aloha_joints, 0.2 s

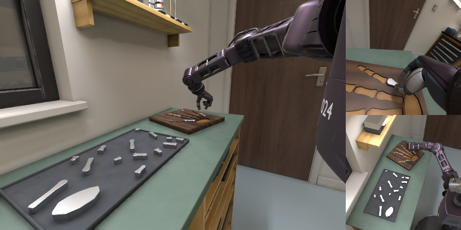R joints 105 70 -134 64 68 -81 145, 399 -640 71, 20 -25 -95, -75 -66 2, 14, tips 13 20 104, 13 58 106, 6 36 62, -9 34 55, -18 34 49. Torso joints 630. Base. Camera 202 182 260, 40 -88 -26, -91 -40 -2
[1.829, 1.215, -2.344, 1.121, 1.185, -1.412, 2.538, 0.17, 0.013, 0.020, 0.104, 0.013, 0.058, 0.106, 0.006, 0.036, 0.062, -0.009, 0.034, 0.055, -0.018, 0.034, 0.049, 0.630, 0.000, 0.000, 0.000]

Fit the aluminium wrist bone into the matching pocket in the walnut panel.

[1.835, 1.206, -2.339, 1.146, 1.177, -1.418, 2.530, 0.51, 0.013, 0.002, 0.104, 0.013, 0.078, 0.106, 0.005, 0.036, 0.062, -0.009, 0.034, 0.055, -0.018, 0.034, 0.049, 0.630, 0.000, 0.000, 0.000]
